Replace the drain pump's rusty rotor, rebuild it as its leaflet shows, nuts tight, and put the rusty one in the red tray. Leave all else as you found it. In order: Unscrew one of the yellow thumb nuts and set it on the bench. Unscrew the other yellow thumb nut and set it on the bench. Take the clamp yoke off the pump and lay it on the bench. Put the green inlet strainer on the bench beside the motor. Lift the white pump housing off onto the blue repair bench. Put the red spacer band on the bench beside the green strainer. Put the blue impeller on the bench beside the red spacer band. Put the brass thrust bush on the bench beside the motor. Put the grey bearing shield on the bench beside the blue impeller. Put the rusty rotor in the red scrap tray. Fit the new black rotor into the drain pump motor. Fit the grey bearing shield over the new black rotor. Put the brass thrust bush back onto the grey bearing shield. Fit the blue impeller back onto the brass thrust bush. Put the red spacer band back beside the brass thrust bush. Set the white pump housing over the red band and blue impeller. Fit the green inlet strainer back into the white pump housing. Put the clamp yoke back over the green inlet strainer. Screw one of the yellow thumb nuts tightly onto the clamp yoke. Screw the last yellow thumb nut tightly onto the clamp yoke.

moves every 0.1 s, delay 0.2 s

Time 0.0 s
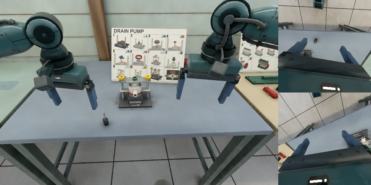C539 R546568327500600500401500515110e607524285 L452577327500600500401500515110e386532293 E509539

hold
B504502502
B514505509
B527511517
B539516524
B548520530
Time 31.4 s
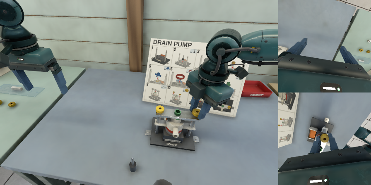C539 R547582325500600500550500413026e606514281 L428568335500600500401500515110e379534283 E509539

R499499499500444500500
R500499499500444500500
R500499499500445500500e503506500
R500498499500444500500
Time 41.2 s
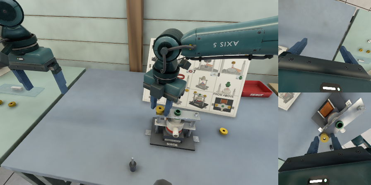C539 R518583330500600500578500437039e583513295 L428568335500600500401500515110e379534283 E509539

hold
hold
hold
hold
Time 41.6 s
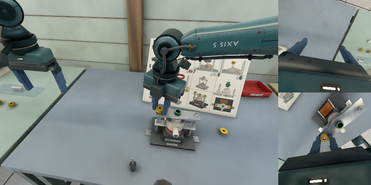C539 R518583330500600500578500437027e583513295 L428568335500600500401500515110e379534283 E509539

R501500500500497500500
R500500500500478500500
R500500500500458500500
R500500500500449500500
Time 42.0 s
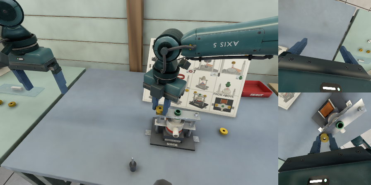C539 R518583330500600500581500441027e583513295 L428568335500600500401500515110e379534283 E509539

R500500500500448500500
R500500500500447500500
R500500500500448500500
R500500500500447500500
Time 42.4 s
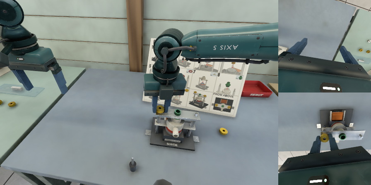C539 R518583330500600500599500513027e584518296 L428568335500600500401500515110e379534283 E509539

R500500500500447500500e501505501
R500500500500447500500
R500500500500448500500
R499500500500448500500
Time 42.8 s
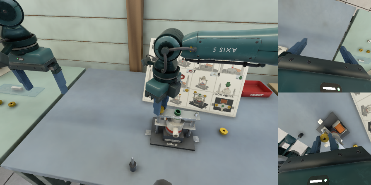C539 R519583330500600500560500580027e585521297 L428568335500600500401500515110e379534283 E509539

R499500500500447500500
R499500499500446501500
R499500499500447501500
R499500499500447501500e502503500
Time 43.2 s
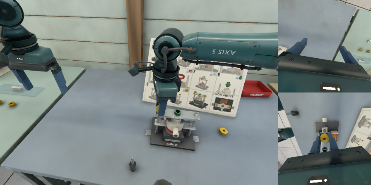C539 R519583330500600500485500599027e586525298 L428568335500600500401500515110e379534283 E509539

R499500499501447501500
R499500499501448500500
R499500499500447500500
R499500499500447501500
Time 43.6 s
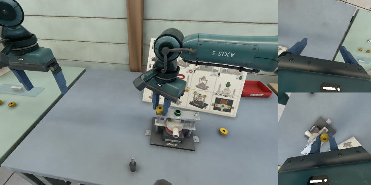C539 R519583330500600500419500558027e586527298 L428568335500600500401500515110e379534283 E509539

R500500499500447501500
R500500499500447501500
R500500499500447501500
R500500499500447501500
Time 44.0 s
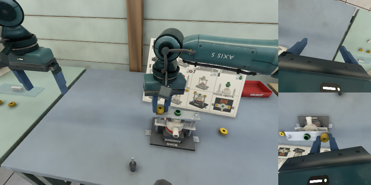C539 R519583330500600500401500483027e586530298 L428569335500600500401500515110e379534283 E509539

R500500499500451500500
R500500499500469500500
R500500499500489500500
hold
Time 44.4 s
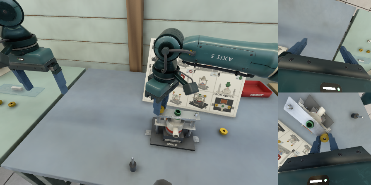C539 R518583330500600500439500421027e586532299 L428568335500600500401500515110e379534283 E509539

hold
R500500499500524500510e500494499
R500500499499547500507
R500500499499555500500
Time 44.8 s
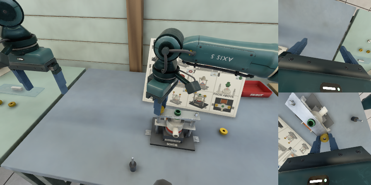C539 R518583330500600500438500421027e586532299 L428568335500600500401500515110e379534283 E509539

R500499500500556500500
R500500500500555500500
R500500500500556500500
R500500500500555500500e499492499
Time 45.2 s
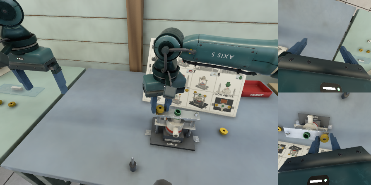C539 R518583330500600500400500492034e586530298 L428568335500600500401500515110e379534283 E509539

R500500500500555500500
R500500500500555500500
R500500500500556500500
R500499500500555500500
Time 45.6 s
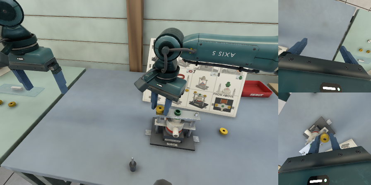C539 R518583330500600500426500568034e586527298 L428568335500600500401500515110e379534283 E509539

R500500500500555500500e500491498
R500500500500556500500
R500500500500556500500
R500500501500555500500
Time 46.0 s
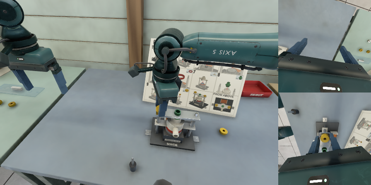C539 R518583330500600500501500600034e586525298 L428568335500600500401500515110e379534283 E509539

R500500500500555500500e498491498
R500500500500555500500
R500500500500556500500
R501500500500556500500
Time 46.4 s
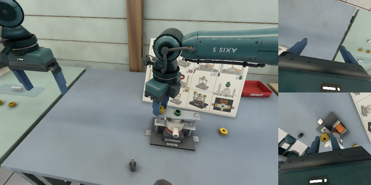C539 R518583330500600500574500567034e585521297 L428568335500600500401500515110e379534283 E509539

R500499500500556500500e498489497
R500500500500555500500
R500500501500556500500
R500500500500555500500
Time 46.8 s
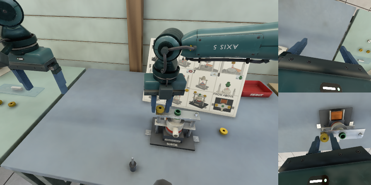C539 R518583330500600500599500489034e584517296 L428568335500600500401500515110e379534283 E509539

R500500500500554500500e496487496
R500500500500555500500
R500499500500556501500
R500500500500555501500
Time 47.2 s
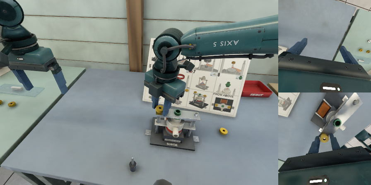C539 R518583330500600500559500419034e583513295 L428568335500600500401500515110e379534283 E509539

R500500500499547500466
R500500500499509500500
R500500500500468500500
R500500500500448500500
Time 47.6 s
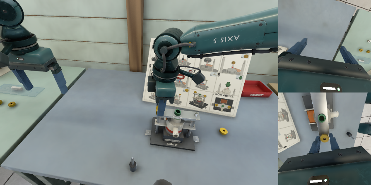C539 R518583330500600500492500400027e581508293 L428568335500600500401500515110e379534283 E509539

R500500500500444500500
R500500500501444500500
R500500500501444500500e504508502
R500500500500444500500
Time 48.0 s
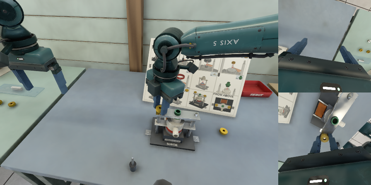C539 R518583330500600500562500422026e582512295 L428568335500600500401500515110e379534283 E509539

R500500499500445500500
R500500499500444501500
R500500499500444501500
R500500499500445501500
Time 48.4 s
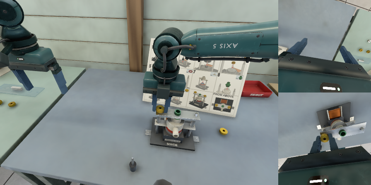C539 R518583330500600500600500494026e584517296 L428568335500600500401500515110e379534283 E509539

R500500499500445501500
R500500499500444501500e502506501
R500500499500445501500
R500500499500445501500
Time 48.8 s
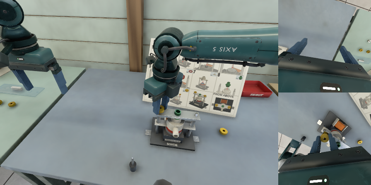C539 R518583330500600500571500570026e585521297 L428568335500600500401500515110e379534283 E509539

R500500499500445500500
R500500499500445500500
R500500499500444500500
R500500499500445500500
